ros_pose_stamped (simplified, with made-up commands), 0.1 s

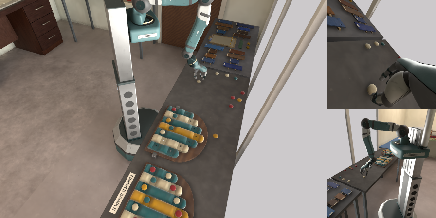R 426 -139 40, 0 0 -100, 92 -40 0, 22, tips 14 21 124, 15 73 125, 7 44 74. Base. Camera -189 -1177 997, 21 64 -74, 96 -29 2
pose: {position: {x: 0.4257, y: -0.1394, z: 0.0395}, orientation: {x: -0.835, y: -0.550, z: -0.001, w: 0.000}}
gripper: {position: 0.0222}
thumb: {thumb_x: 0.0145, thumb_y: 0.0211, thumb_z: 0.1240}
index: {index_x: 0.0152, index_y: 0.0728, index_z: 0.1250}
middle: {middle_x: 0.0066, middle_y: 0.0438, middle_z: 0.0738}
base: {forward: 0.0000, left: 0.0000, turn_left: 0.000}

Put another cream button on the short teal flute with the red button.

pose: {position: {x: 0.4265, y: -0.1387, z: 0.0315}, orientation: {x: -0.836, y: -0.549, z: -0.001, w: 0.000}}
gripper: {position: 0.0219}
thumb: {thumb_x: 0.0146, thumb_y: 0.0210, thumb_z: 0.1240}
index: {index_x: 0.0148, index_y: 0.0723, index_z: 0.1250}
middle: {middle_x: 0.0066, middle_y: 0.0439, middle_z: 0.0730}
